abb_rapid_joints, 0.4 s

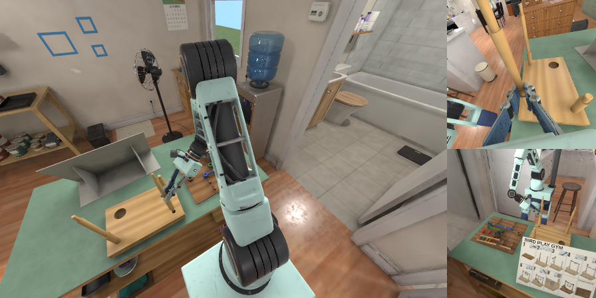R joints 7 36 -4 121 54 69 -159, 369 144 186, -23 78 -58, 96 27 0, 15. Torso joints 411. Base. Camera -9 94 750, 61 -36 -70, -50 -87 0
MoveAbsJ [7.2,36.1,-4.0,120.8,53.8,68.7,-158.6], vmax, fine, tool0;
g_MoveTo 14.6;
Set_torso [411.3];
Set_base [0.0,0.0,0.0];

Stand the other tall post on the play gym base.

MoveAbsJ [7.2,36.4,-3.9,120.9,54.0,68.3,-158.9], vmax, fine, tool0;
g_MoveTo 6.6;
Set_base [-0.1,0.1,0.0];
